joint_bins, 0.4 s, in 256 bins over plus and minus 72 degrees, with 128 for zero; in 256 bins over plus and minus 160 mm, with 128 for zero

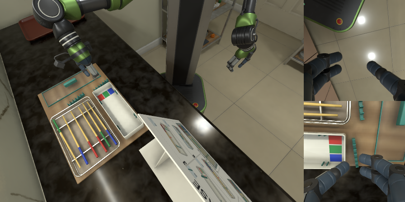R joints 44 0 101 37 -100 95, 392 -442 323, -4 -5 -100, -67 -74 6, 15, tips 0 -17 145, 12 16 146, -12 16 146. L joints -12 -29 85 -34 -82 -46, 173 264 109, 0 1 -100, -34 94 1, 40, tips 0 29 146, 12 -28 147, -12 -28 147. Torso joints 807. Base. Camera 780 -157 773, -50 -7 -86, -3 100 -6

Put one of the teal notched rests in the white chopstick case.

129 127 122 128 132 122 32 128 128 128 128 128 128 128 128 128 128 128 128 128 128 128 81 128 128 128 128 128 128 128 128 128 128 128 128 128
